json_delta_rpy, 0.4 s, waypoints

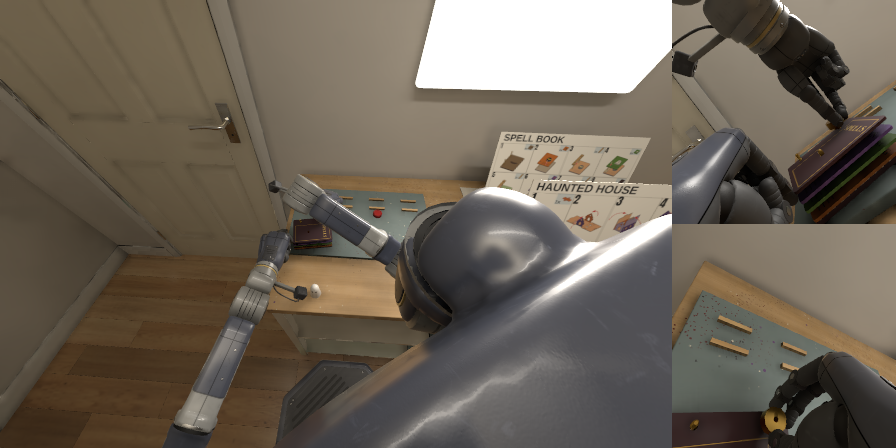R 463 -328 73, 0 0 -100, 41 -91 0, 9, tips 13 34 123, 24 62 126, 5 54 124, -10 43 56, -22 42 51. L 470 -200 51, 43 -51 -74, -48 57 -67, 0, tips 21 -44 80, 17 -47 124, 6 -43 74, -10 -40 66, -22 -39 60. Base. Head -41 52. Camera 90 -51 627, 46 -41 -79, -66 -75 0

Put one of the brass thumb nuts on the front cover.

{"right": {"position": {"x": 0.0, "y": 0.3, "z": 0.3}, "grip": 0.17, "thumb": {"thumb_x": 0.5, "thumb_y": -4.4, "thumb_z": -0.2}, "index": {"index_x": -0.4, "index_y": 4.1, "index_z": 0.0}, "middle": {"middle_x": -0.1, "middle_y": 5.4, "middle_z": 0.1}, "ring": {"ring_x": -0.3, "ring_y": -0.7, "ring_z": -0.4}, "little": {"little_x": 0.5, "little_y": -0.8, "little_z": 0.6}}, "left": {"position": {"x": 0.0, "y": -0.2, "z": 0.0}, "thumb": {"thumb_x": 0.0, "thumb_y": -0.1, "thumb_z": -0.1}, "index": {"index_x": -0.3, "index_y": -0.5, "index_z": 0.5}, "middle": {"middle_x": 0.3, "middle_y": 0.2, "middle_z": 0.0}, "ring": {"ring_x": 0.0, "ring_y": 0.0, "ring_z": -0.1}, "little": {"little_x": 0.2, "little_y": 0.1, "little_z": 0.6}}, "base": {"forward": 0.1, "left": 0.0, "turn_left": 0.0}, "head": {"pan": 0.1, "tilt": 0.0}}
